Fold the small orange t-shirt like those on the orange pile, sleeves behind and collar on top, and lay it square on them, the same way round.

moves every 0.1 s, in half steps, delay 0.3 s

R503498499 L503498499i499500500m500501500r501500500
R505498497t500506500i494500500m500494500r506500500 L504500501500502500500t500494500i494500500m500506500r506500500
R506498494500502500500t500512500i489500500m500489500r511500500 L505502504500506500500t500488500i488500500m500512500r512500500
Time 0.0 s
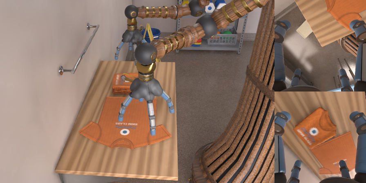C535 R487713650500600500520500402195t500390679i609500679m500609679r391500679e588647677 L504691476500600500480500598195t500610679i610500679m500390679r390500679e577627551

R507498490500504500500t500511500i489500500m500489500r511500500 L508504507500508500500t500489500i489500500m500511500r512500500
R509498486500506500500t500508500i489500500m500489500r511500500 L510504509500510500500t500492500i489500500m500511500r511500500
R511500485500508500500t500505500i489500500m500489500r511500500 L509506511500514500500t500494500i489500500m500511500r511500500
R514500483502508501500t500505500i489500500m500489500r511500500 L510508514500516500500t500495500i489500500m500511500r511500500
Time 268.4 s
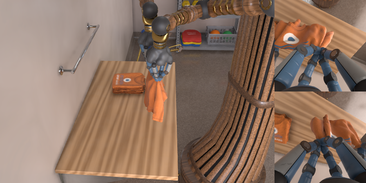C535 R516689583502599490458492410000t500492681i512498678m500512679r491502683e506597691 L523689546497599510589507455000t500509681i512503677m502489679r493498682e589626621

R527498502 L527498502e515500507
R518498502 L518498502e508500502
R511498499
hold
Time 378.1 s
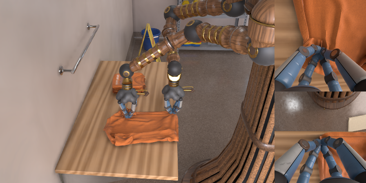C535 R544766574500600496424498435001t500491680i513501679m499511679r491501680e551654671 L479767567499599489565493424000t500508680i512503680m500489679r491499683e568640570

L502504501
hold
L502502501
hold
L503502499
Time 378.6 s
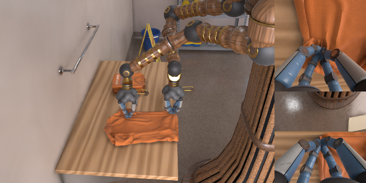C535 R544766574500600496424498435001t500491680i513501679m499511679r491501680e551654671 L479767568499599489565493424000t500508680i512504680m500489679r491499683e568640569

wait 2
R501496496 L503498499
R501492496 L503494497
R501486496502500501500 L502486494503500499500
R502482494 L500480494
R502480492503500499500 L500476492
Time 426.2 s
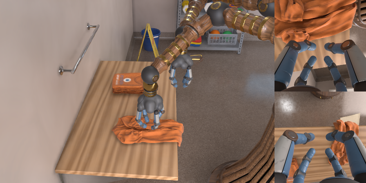C535 R554723584499599486424490436050t500465679i535500679m500535679r465500679e604627681 L507736513500600500586500552040t500530679i529500679m500470679r470500679e587614555

hold
hold
L503498499499498502500t500499500i499500500m500501500
L493500502499488502500t500495500i495500500m500505500r504500500
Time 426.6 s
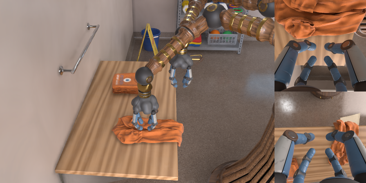C535 R554724584499599486424490436050t500465679i535500679m500535679r465500679e604627681 L502736511500600501575500566040t500530679i529500679m500470679r470500679e584615553

L486502504500476500500
L482502505500470500500t500499500i499500500m500501500r501500500
L482502505500470500500t500496498i494500497m500506497r506500497e483506486
L484504505500470500500t500499500i499500500m500501500r502500500e483508486
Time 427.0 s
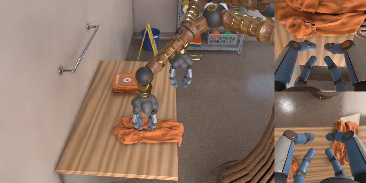C535 R554724584499599486424490436050t500465679i535500679m500535679r465500679e604627681 L501736512500600500569500573032t500526679i526500679m500474679r473500679e584616552

L484504505502470501500
L486506506502472501500
L486506506500470500500
L488510505500470500500
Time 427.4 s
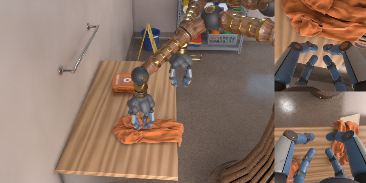C535 R554724584499599486424490436050t500465679i535500679m500535679r465500679e604627681 L497738513500600500553500585028t500524678i523500678m500476678r476500678e581618550

L486510504501470503500
L486510504501470503500e485510487
L488510505500470500500e489514488
L490510505500472500500e487518488
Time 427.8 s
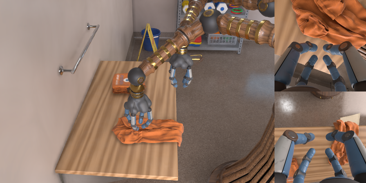C535 R554724584499599486424490436050t500465679i535500679m500535679r465500679e604627681 L493740515500600500529500596030t500524679i524500679m500475679r475500679e580621549

L490512505500472500500
L490514505502470501500
L490514505501470503500
L491514503499470502500
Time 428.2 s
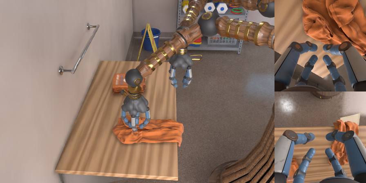C535 R554724584499599486424490436050t500465679i535500679m500535679r465500679e604627681 L490742516500600500507500600030t500524679i524500679m500475679r475500679e578624547

L492514504500470500500
L492516504502470501500
L492516506501470503500e489516488
L494520505500470500500e490518486
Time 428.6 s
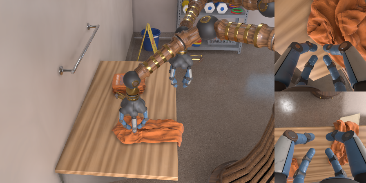C535 R554724584499599486424490436050t500465679i535500679m500535679r465500679e604627681 L488746517500600500487500599030t500524679i524500679m500475679r475500679e577628545

L494522505500472500500e488524484
L494526505502472501500e489528482
L494530505501470503500e492528485
L497532503499472502500e490530484
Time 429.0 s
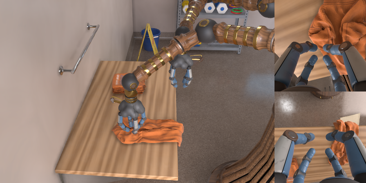C535 R554723584499599486424490436050t500465679i535500679m500535679r465500679e604627681 L486751519500600500462500592030t500524679i524500679m500475679r475500679e575631543

L499528504500476500500
L499522504502480501500
L499520502502482501500
L500514500500486500500
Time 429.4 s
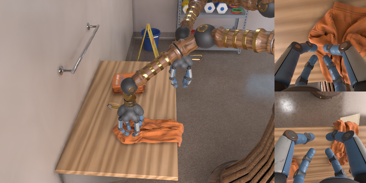C535 R554724584499599486424490436050t500465679i535500679m500535679r465500679e604627681 L484757520500600500445500584030t500524679i524500679m500475679r475500679e574636541

L500508500499492502500
L503504499501496503500
hold
L501498498500500500500
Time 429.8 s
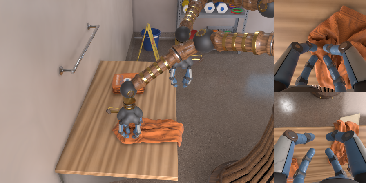C535 R554724584499599486424490436050t500465679i535500679m500535679r465500679e604627681 L484761521500600500435500576030t500524679i524500679m500475679r475500679e574639539

L501498498
hold
L503500499
L503504499
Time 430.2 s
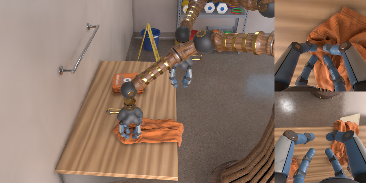C535 R554724584499599486424490436050t500465679i535500679m500535679r465500679e604627681 L484762521500600500434500576030t500524679i524500679m500475679r475500679e574640539

L503510499
L503512499
L503512499
L503512499
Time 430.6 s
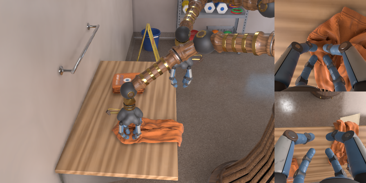C535 R554724584499599486424490436050t500465679i535500679m500535679r465500679e604627681 L484763521500600500434500576030t500524679i524500679m500475679r475500679e574641539

L503510499
hold
L503502499
hold
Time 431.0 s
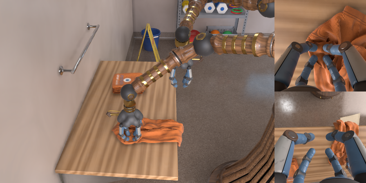C535 R554724584499599486424490436050t500465679i535500679m500535679r465500679e604627681 L484766521500600500434500576030t500524679i524500679m500475679r475500679e574643538

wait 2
Lt500501500
L501500498
hold
L503500497
hold
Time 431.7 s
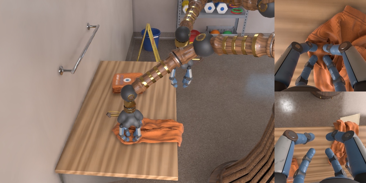C535 R554724584499599486424490436050t500465679i535500679m500535679r465500679e604627681 L484766522500600500434500576030t500525679i524500679m500475679r475500679e574643538

hold
hold
Lt500495500i495500500m500505500r504500500
hold
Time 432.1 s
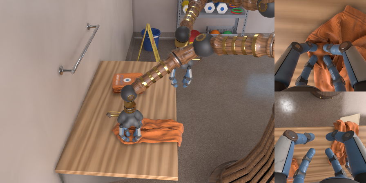C535 R554724584499599486424490436050t500465679i535500679m500535679r465500679e604627681 L484767522500600500435500576030t500525679i524500679m500475679r475500679e574644538

L503500499t500495500i494500500m500506500r505500500
Lt500495500i494500500m500506500r505500500
L501500496t500495500i494500500m500506500r505500500
L501500496t500495500i494500500m500506500r505500500
L503502497t500494499i493500499m500506499r506500499
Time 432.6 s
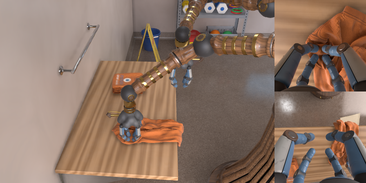C535 R554724584499599486424490436050t500465679i535500679m500535679r465500679e604627681 L484767522500600500435500576017t500518679i518500680m500482679r481500679e574644538

Lt500494499i493500499m500507499r506500499
Lt500494499i492500498m500507499r506500499
Lt500499499i493501499m500507499r507501499
Li497501498m500509501r508501499
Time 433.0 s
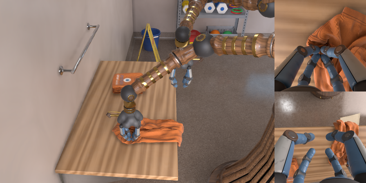C535 R554724584499599486424490436050t500465679i535500679m500535679r465500679e604627681 L484767522499600500435500576007t500514680i513499681m500488680r485499680e574644538

L503502499m500510499r503500498
L503502499t500494497i488500494m500513494r510500494
Lt500485491i474499485m500522482r523500485
L503500499t500476485i464499475m500531472r534500476
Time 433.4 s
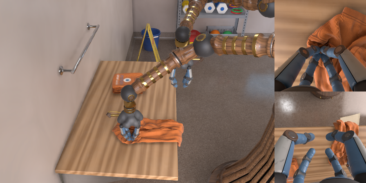C535 R554724584499599486424490436050t500465679i535500679m500535679r465500679e604627681 L484767522500600500435500576002t500515679i513501681m500493682r486500681e574644538

L503500499t500474484i461499471m500535468r537500473
Lt500476484m500535470
hold
L503502497
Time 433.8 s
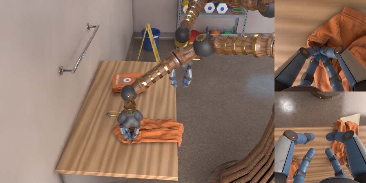C535 R554724584499599486424490436050t500465679i535500679m500535679r465500679e604627681 L484767522500600500435500576000t500512678i511500680m500492680r488498679e574644538

hold
L503500497
hold
hold
hold
hold
L503502499
hold
L503500497
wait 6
L503496499
L502490501
L503484503
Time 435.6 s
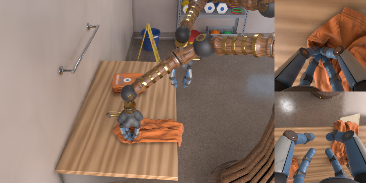C535 R554724584499599486424490436050t500465679i535500679m500535679r465500679e604627681 L484767522500600500434500576000t500512678i511500680m500492680r488498679e574644538

L505478506
L503474509
L505476512
L504480514
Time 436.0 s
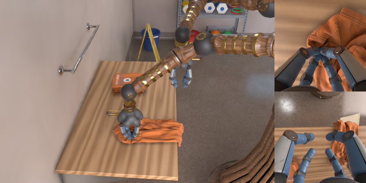C535 R554724584499599486424490436050t500465679i535500679m500535679r465500679e604627681 L484763523500600500435500576000t500511678i510500680m500492680r488498679e574642539

L505484516
L507488519501500498500
L508490521
L510492522e501496503
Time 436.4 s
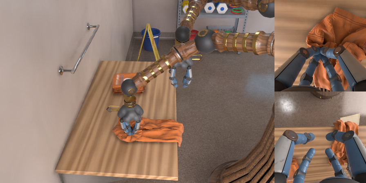C535 R554724584499599486424490436050t500465679i535500679m500535679r465500679e604627681 L485760527500600500434500576000t500511678i510500680m500492680r488498679e576640542

L511494524
L509496524
L509500524
L508504521
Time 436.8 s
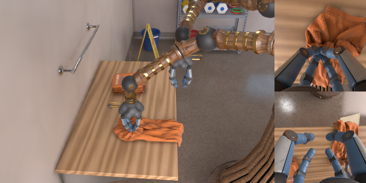C535 R554724584499599486424490436050t500465679i535500679m500535679r465500679e604627681 L486758532500600500434500575000t500511678i510500680m500492680r488498679e578638544

L507506517
L505506512
L504504508
L503502503
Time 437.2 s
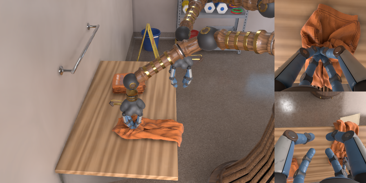C535 R554724584499599486424490436050t500465679i535500679m500535679r465500679e604627681 L487759536500600500435500576000t500511678i510500680m500492680r488498679e580640545

hold
hold
hold
hold
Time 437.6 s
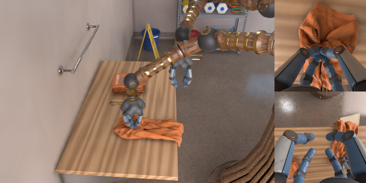C535 R554724584499599486424490436050t500465679i535500679m500535679r465500679e604627681 L488760538500600500434500576000t500511678i510500680m500492680r488498679e580640545

hold
L503502497
L503508497
L502512494
L502510494
L501510496
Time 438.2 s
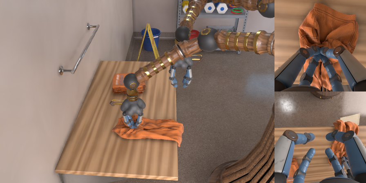C535 R554724584499599486424490436050t500465679i535500679m500535679r465500679e604627681 L488761538500600500434500576000t500511678i510500680m500492680r488498679e580641545

L501508496
L503504497
hold
L503500499
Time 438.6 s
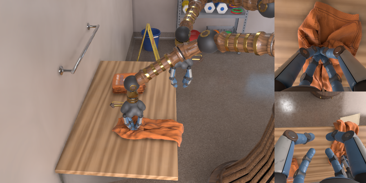C535 R554724584499599486424490436050t500465679i535500679m500535679r465500679e604627681 L488764537501600500434500576000t500511678i510500680m500492680r488498679e579643544

hold
hold
hold
Lt500479486i465500474m500533474r533502476
Lt500491492i481500485m500515488r518502486
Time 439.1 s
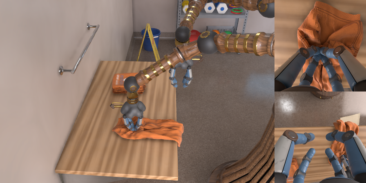C535 R554724584499599486424490436050t500465679i535500679m500535679r465500679e604627681 L488764537500600500434500576000t500511678i510500680m500492680r488498679e579643544

Lt500508499i505500496m500493497r495502497
Lt500516501i517500500m500478502r485502500
Lt500517503i519499501m500479502r483502502
Lt500510502i513499502m500487501r488500502
Lt500502501r495500501
Lt500499500
